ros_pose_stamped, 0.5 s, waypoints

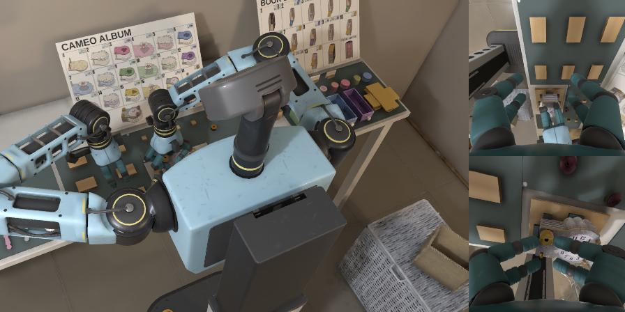R 363 28 56, -14 -3 -99, 21 -98 0, 17, tips 19 -17 109, 19 17 109, -19 16 109, -19 -16 108. L 349 188 140, 0 -18 -98, 100 -1 0, 70, tips 19 43 131, 19 -43 131, -19 -43 131, -19 43 131. Base. Camera -371 351 1204, 48 -36 -80, -46 -88 12
right_pose: {position: {x: 0.3631, y: 0.0275, z: 0.0557}, orientation: {x: 0.992, y: 0.106, z: -0.070, w: 0.008}}
right_gripper: {position: 0.0173}
right_thumb: {thumb_x: 0.0186, thumb_y: -0.0169, thumb_z: 0.1090}
right_index: {index_x: 0.0186, index_y: 0.0166, index_z: 0.1088}
right_middle: {middle_x: -0.0186, middle_y: 0.0164, middle_z: 0.1086}
right_ring: {ring_x: -0.0186, ring_y: -0.0160, ring_z: 0.1084}
left_pose: {position: {x: 0.3493, y: 0.1881, z: 0.1398}, orientation: {x: 0.708, y: 0.701, z: -0.062, w: 0.062}}
left_gripper: {position: 0.0698}
left_thumb: {thumb_x: 0.0185, thumb_y: 0.0430, thumb_z: 0.1313}
left_index: {index_x: 0.0186, index_y: -0.0430, index_z: 0.1313}
left_middle: {middle_x: -0.0186, middle_y: -0.0428, middle_z: 0.1313}
left_ring: {ring_x: -0.0186, ring_y: 0.0427, ring_z: 0.1313}
base: {forward: 0.0000, left: 0.0000, turn_left: 0.000}

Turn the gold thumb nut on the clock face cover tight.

right_pose: {position: {x: 0.3825, y: 0.0129, z: 0.0557}, orientation: {x: 0.710, y: 0.701, z: -0.051, w: 0.048}}
right_gripper: {position: 0.0184}
right_thumb: {thumb_x: 0.0186, thumb_y: -0.0179, thumb_z: 0.1089}
right_index: {index_x: 0.0186, index_y: 0.0170, index_z: 0.1089}
right_middle: {middle_x: -0.0186, middle_y: 0.0158, middle_z: 0.1085}
right_ring: {ring_x: -0.0186, ring_y: -0.0159, ring_z: 0.1083}
left_pose: {position: {x: 0.3486, y: 0.1883, z: 0.1401}, orientation: {x: 0.708, y: 0.701, z: -0.062, w: 0.062}}
left_gripper: {position: 0.0697}
left_thumb: {thumb_x: 0.0185, thumb_y: 0.0428, thumb_z: 0.1313}
left_index: {index_x: 0.0186, index_y: -0.0434, index_z: 0.1317}
left_middle: {middle_x: -0.0186, middle_y: -0.0431, middle_z: 0.1312}
left_ring: {ring_x: -0.0186, ring_y: 0.0426, ring_z: 0.1313}
base: {forward: 0.0002, left: 0.0001, turn_left: 0.000}
